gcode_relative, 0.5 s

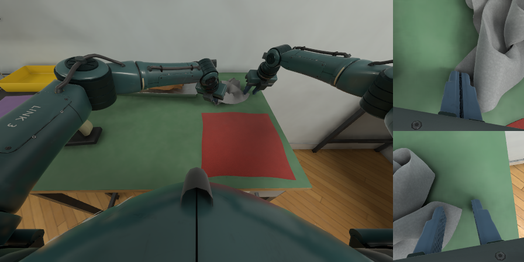R 681 -255 836, 38 10 -92, 9 -99 -7, 35. L 625 -80 837, 48 -25 -84, -46 -89 0, 1. Base. Head 0 50. Camera 105 0 1228, 64 0 -76, 0 -100 0

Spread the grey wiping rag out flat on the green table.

T1 G91 G1 X-0.2 Y4.7 Z0.3 A0.0 B-0.1 C-0.2 S22.4
T2 G91 G1 X0.0 Y0.0 Z0.0 A0.0 B0.0 C0.0 S1.0
